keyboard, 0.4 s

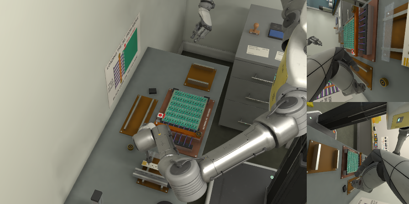R 227 1254 1464, -58 76 -27, 43 0 -90, 3, tips 16 37 135, 17 65 136, 7 47 80, -11 43 71. L -41 1367 941, -54 73 41, -72 -16 -68, 24, tips 14 -23 134, 16 -78 136, 7 -47 80, -11 -43 71. Base. Camera 1465, 1 77 64, 100 -1 0

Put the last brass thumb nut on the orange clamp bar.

L> a24 f28 s2 i4 q15 l4
